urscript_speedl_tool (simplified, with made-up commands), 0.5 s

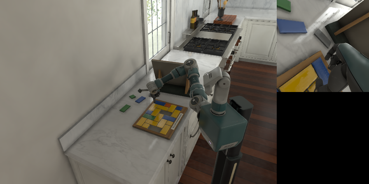R 71 1044 1432, 16 99 -2, 5 1 100, 34, tips 16 13 109, 15 81 111, 6 44 74, -10 40 65, -22 39 60. Base. Camera 1110, -4 55 83, 100 6 0

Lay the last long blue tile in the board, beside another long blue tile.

speedl(in_tool([0.097, 0.077, -0.018, -0.09, 0.14, -0.71]), a=5)
rq_move(165)
set_thumb([0.000, 0.000, 0.000])
set_index([0.000, 0.000, 0.000])
set_middle([0.000, 0.000, 0.000])
set_ring([0.000, 0.000, 0.000])
set_little([0.000, 0.000, 0.000])
set_base([0.000, 0.000, 0.000])
